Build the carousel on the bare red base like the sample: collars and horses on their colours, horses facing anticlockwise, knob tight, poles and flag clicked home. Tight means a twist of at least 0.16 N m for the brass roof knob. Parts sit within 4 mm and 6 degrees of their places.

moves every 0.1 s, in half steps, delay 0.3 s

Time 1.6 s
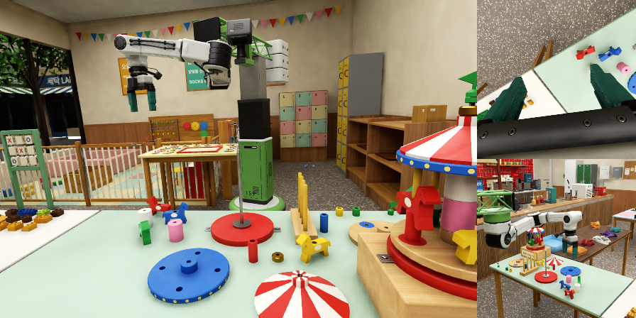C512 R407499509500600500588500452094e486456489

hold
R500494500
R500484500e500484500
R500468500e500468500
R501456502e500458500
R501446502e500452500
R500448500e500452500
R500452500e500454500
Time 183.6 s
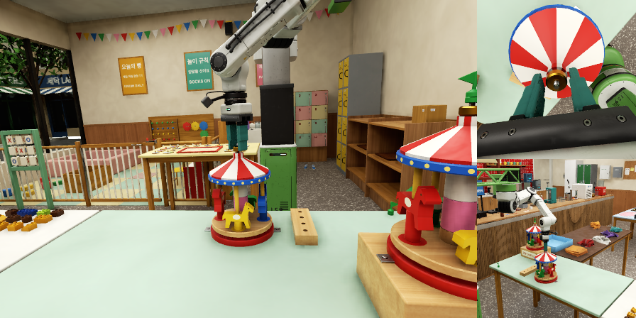C512 R500531437500600500426500567038e562427407

R500500500500384500500
R500500500498384501500
R500500500498384501500e525540510
R498500501500384500500
R500500500500384500500
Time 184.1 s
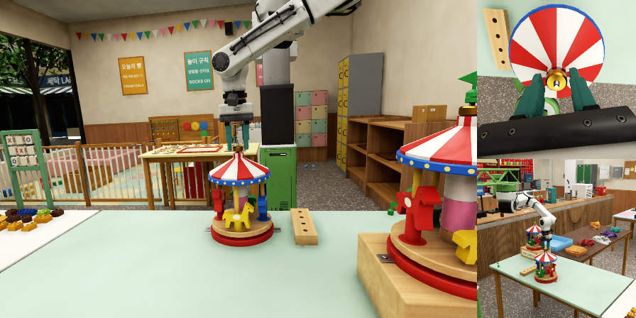C512 R500531437500600500405500468038e569438409

R498500501500384500500
R500498500500384500500e520546516
R500500500500384500500
R500500500500384500500
R499500503500386500500e517554522
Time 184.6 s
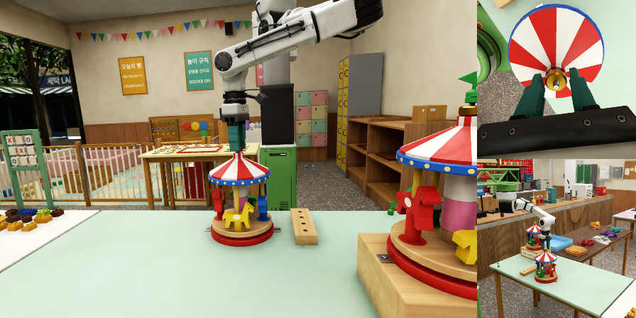C512 R499531437500600500482500402038e575451413

R500500500500386500500
R500500500500384500500
R500500500500384500500e513556527
R499498503500384500500
R500500500500384500500
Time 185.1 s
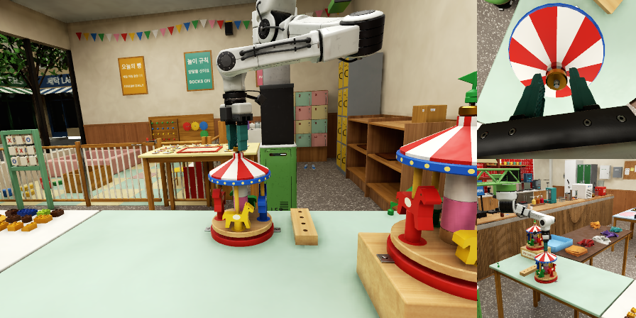C512 R500531437500600500576500435038e580466419

R500500500500384500500e502562537
R500500500500384500462
R500500500500384500500
R498500501500392500500e493558540
R500500500499432498500
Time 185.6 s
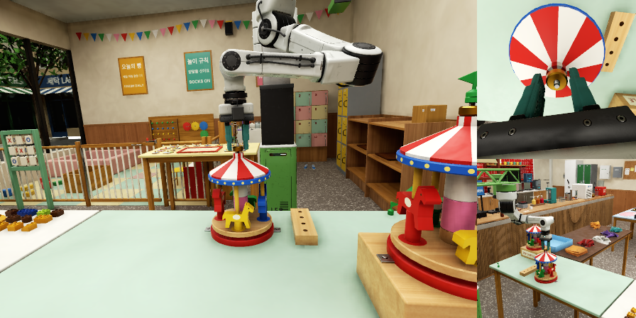C512 R500531437500600500594500535038e582482428

R497498499497474499500
hold
hold
hold
hold
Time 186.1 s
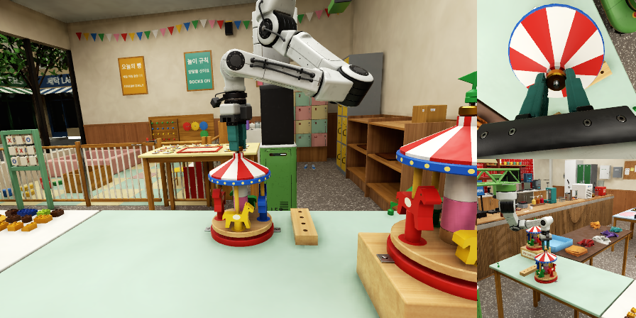C512 R500531437500600500555500584028e580490434

R498500501501548502500
R498500501501596502500
R498500501500618500500e506430451
R500500500500618500500
R499500498500616500500
R499500498500616500500e494434461
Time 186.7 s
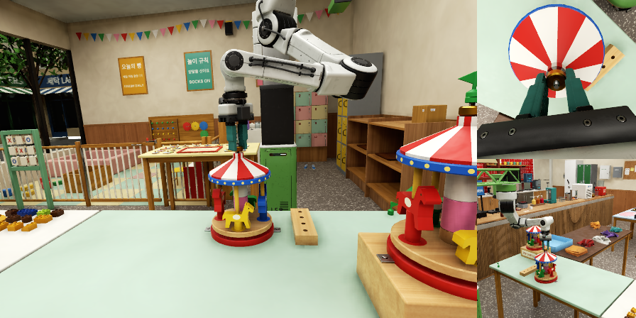C512 R500531437500600500590500543028e581481428

R499498498498616501500
R499498498498616501500
R497498499499616498500e485438467
R497498499500616500500
R497498499498616501500
